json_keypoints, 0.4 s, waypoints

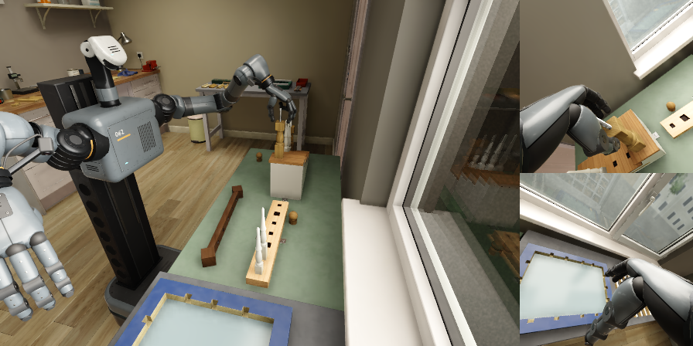R 472 -546 383, 0 0 -100, 91 -42 0, 96, tips 17 -13 122, 29 106 123, 6 107 125, -18 107 121. L 598 299 364, 1 -1 -100, -100 -9 0, 49, tips 17 -14 124, 26 -79 125, 6 -79 125, -13 -40 65. Base. Camera 872 -683 703, -30 81 -50, 94 34 -2
{"right": {"points": [471.0, -546.1, 502.9, 419.0, -521.3, 382.7, 524.1, -570.4, 383.1], "thumb": [16.9, -12.8, 121.9], "index": [29.1, 106.0, 123.5], "middle": [5.6, 107.0, 124.6], "ring": [-18.0, 106.9, 121.1]}, "left": {"points": [597.6, 299.8, 483.7, 564.1, 295.7, 363.5, 632.5, 301.9, 363.8], "thumb": [16.6, -13.9, 123.6], "index": [26.5, -79.0, 124.6], "middle": [5.6, -79.3, 125.0], "ring": [-13.2, -40.3, 64.6]}, "base": [0.0, 0.0, 0.000]}

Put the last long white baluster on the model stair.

{"right": {"points": [470.7, -546.5, 502.7, 418.7, -521.7, 382.5, 523.8, -570.8, 382.9], "thumb": [16.8, -12.7, 121.9], "index": [29.1, 105.9, 123.5], "ring": [-18.0, 106.8, 121.1]}, "left": {"points": [601.3, 282.2, 542.6, 567.9, 278.2, 422.4, 636.2, 284.5, 422.8], "thumb": [16.4, -13.7, 123.6], "index": [26.7, -79.1, 124.5], "middle": [5.6, -79.8, 124.9], "ring": [-13.3, -40.7, 66.2]}, "base": [-0.1, 0.0, 0.000]}
